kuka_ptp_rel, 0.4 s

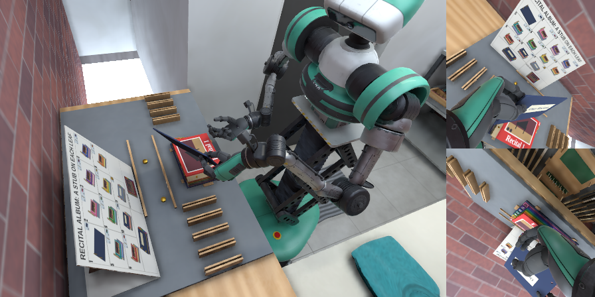R joints -5 37 -49 123 -66 -56 -93, 419 -127 138, 87 0 49, 49 0 -87, 26, tips 15 26 124, 24 67 125, 6 67 125, -10 41 66, -21 39 60. L joints 24 23 -13 115 40 -78 101, 539 96 236, 28 -89 -37, -68 -46 57, 0, tips 14 -41 125, 25 -53 125, 5 -54 125, -10 -43 56, -22 -41 51. Torso joints 321. Base. Camera 756 578 868, -33 -59 -74, -92 38 11

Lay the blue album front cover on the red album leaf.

R: GRIP(26.0)
L: PTP_REL {A1 16.55, A2 -8.15, A3 -4.17, A4 -26.38, A5 19.67, A6 -10.08, A7 -11.61}
